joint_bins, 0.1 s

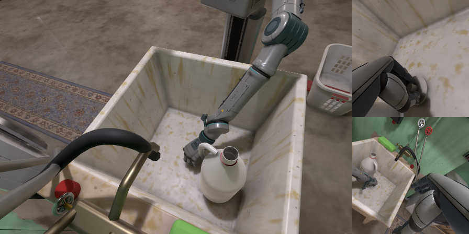R joints 145 34 85 98 83 99 -165, 432 0 666, 0 0 -100, 92 39 0, 93, tips 15 -10 122, 21 103 119, 4 105 123, -13 105 119, -28 101 98. L joints 83 33 36 60 -77 0 11, 641 295 25, 5 10 -99, -93 35 -2, 20, tips 16 -27 121, 21 -62 123, 4 -62 124, -12 -57 120, -28 -59 108. Torso joints 660. Camera 844 496 780, -33 -45 -83, -71 70 -10

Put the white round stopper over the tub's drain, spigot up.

128 129 128 129 128 127 128 255 128 128 128 128 128 128 128 128 128 128 128 128 128 128 128 141 115 100 133 127 145 150 84 128 126 128 128 129 128 128 129 128 128 127 128 128 128 128 129
